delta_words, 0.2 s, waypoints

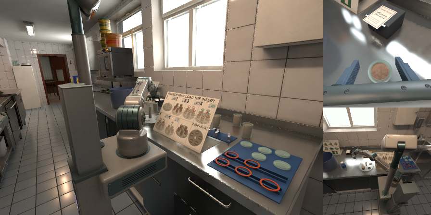R -77 309 1538, 6 65 76, 100 1 -9, 76. Base. Camera 429, -1 25 97, 100 3 0

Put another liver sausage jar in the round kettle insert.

R right 4 down 33 away 2 tipaway 0 B500500500
